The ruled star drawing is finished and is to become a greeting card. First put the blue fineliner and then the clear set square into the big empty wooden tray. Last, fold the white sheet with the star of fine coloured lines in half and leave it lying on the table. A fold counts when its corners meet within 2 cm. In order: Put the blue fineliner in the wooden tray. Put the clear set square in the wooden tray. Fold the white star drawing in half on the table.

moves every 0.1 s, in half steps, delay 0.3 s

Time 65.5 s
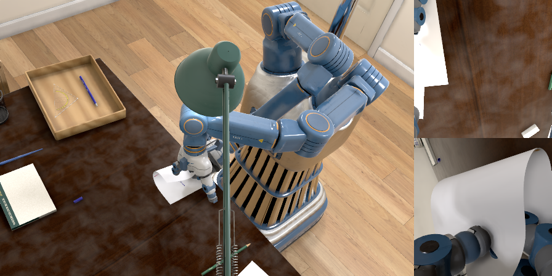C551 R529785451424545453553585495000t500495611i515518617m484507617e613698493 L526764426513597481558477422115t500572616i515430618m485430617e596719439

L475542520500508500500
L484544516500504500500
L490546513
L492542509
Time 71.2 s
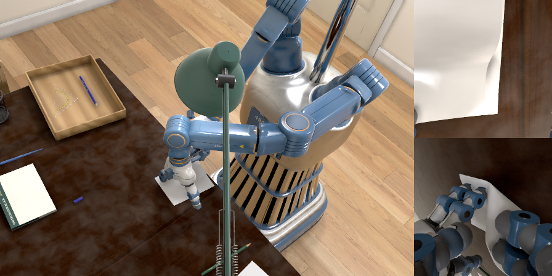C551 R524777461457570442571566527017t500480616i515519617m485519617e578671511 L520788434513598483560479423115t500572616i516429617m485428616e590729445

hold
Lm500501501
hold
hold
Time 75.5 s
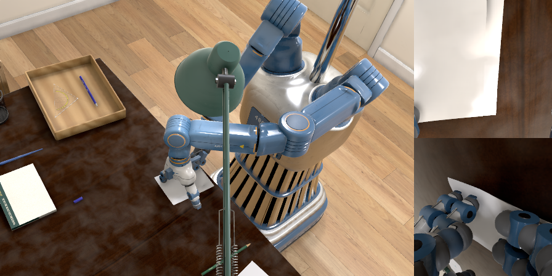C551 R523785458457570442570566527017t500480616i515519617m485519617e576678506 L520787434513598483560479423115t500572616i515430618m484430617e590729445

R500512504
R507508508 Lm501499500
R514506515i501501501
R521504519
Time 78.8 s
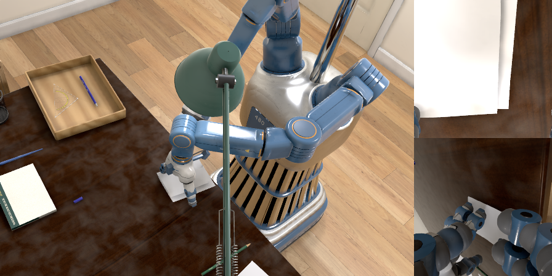C551 R517771481457570442570566527018t500480616i515520618m485519617e569662525 L521786440504600493551492414115t500572616i515430618m484429617e596729438

R491494516 L498522496501502498500
R498498503 L487512490
L483506486500500500500i499500500
L479506484i499501500
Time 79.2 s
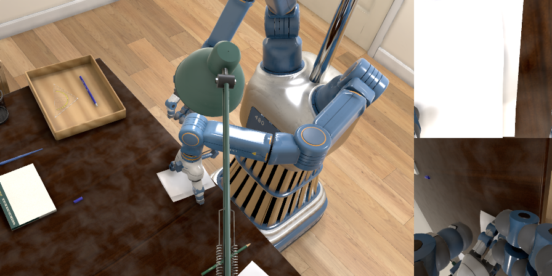C551 R513767489457570442570566527017t500480616i515519618m485519617e565659535 L525790442504600493549492413115t500572616i515430618m485429618e599730435

L479502484
L485494487
L492482493i498502500
L504474500i499501500e505490496
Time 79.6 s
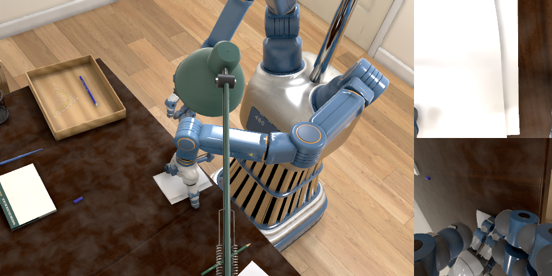C551 R513767489457570442570566527017t500480616i515519618m485519617e565658535 L520790439503600495548494413115t500572616i516428617m485428617e596731439

L520474509e520492486
L537488519i501499500e532494472
L547500527e539500469
L538516522
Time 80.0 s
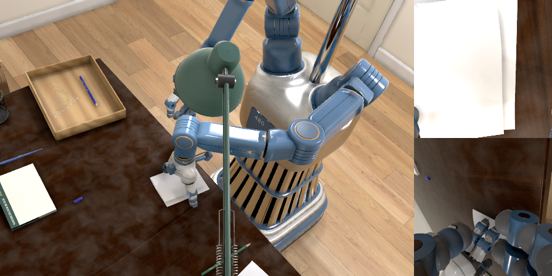C551 R513767489457570442570566527017t500480616i515519618m485519617e565659535 L520787439503600494549493413115t500572616i515430617m485429617e595729439

L523522513
L510522506
L503518502
hold
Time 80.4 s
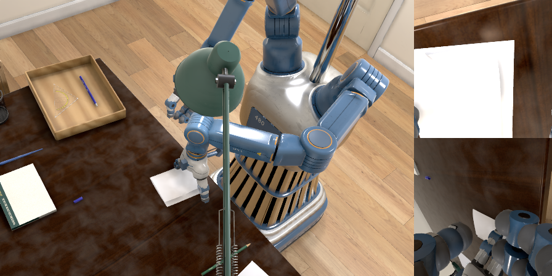C551 R513767489457570442570566527017t500480616i515519618m485519617e565659535 L529788443503600493548492413115t500572616i515429617m485429617e602729433

hold
Li500501500
hold
hold
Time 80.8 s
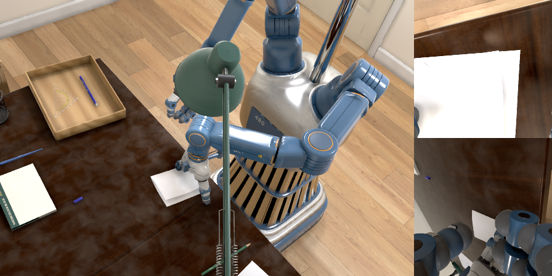C551 R513767489457570442570566527017t500480616i515519618m485519617e565659535 L529790444503600494549493413115t500572616i515429617m484429617e604731432

Rt500495500i500505500m500505500 L500492500
Rt500489500i500511500m500511500 L501476498
Rt500484500i500516500m500514500 L506452494
Rt500485500i500515500m500515500 L513432485e514466492
Ri500511500m500512500 L529430466e529470482
Re499498497 L544436447e547468474
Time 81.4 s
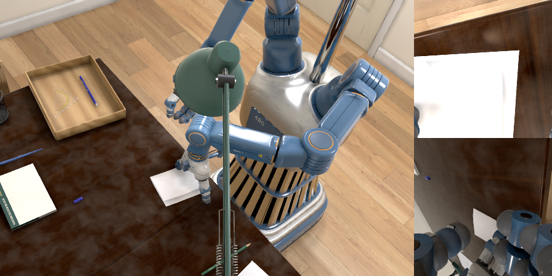C551 R513767489457570443570566527023t500476616i515522617m485522617e565659535 L529788444503600494549493413115t500572616i515430617m485429617e604729432

Rm500504500 L554438434e553464473
L556442435e558468476
L542454450e544472484
L527474469e528486491
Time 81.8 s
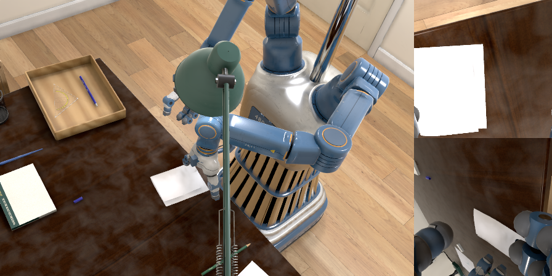C551 R513766489457570442570566527051t500462616i515536618m485536617e565658535 L535773436503600493549493413115t500572616i515430617m485429617e610722428

L512488486
L502496497
L500498500
hold
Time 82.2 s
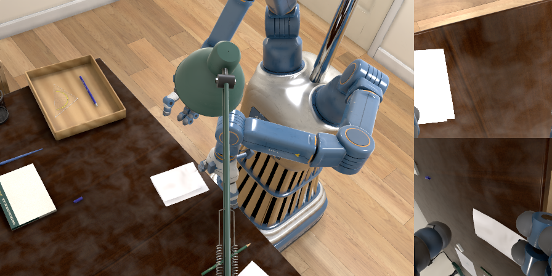C551 R513767489457570442570566527053t500461616i515537618m485537617e565658535 L545764425503600494549493413115t500572616i515430617m485429617e620716424

hold
hold
hold
hold
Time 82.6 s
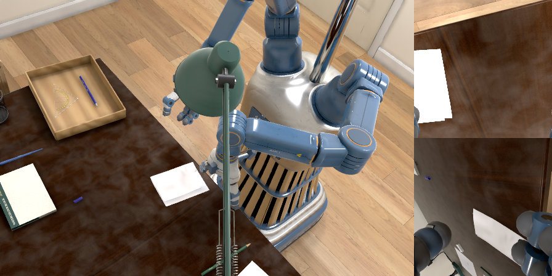C551 R513767489457570442570566527053t500461616i515537618m485537617e565658535 L545763424504600494548493413115t500572616i515430617m485429617e620716424

hold
hold
hold
hold
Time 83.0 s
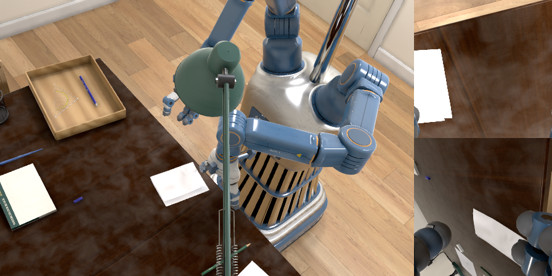C551 R513767489457570442570566527053t500461616i515537618m485537617e565658535 L545763425504600493548493413115t500572616i515430617m485429617e620716424

hold
hold
hold
hold
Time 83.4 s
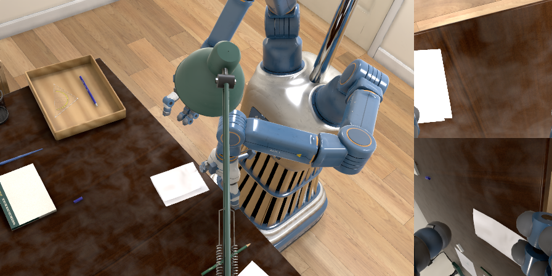C551 R513767489457570442570566527053t500461616i515537618m485537617e565658535 L545763425504600493548493413115t500572616i515430617m485429617e620716424

done
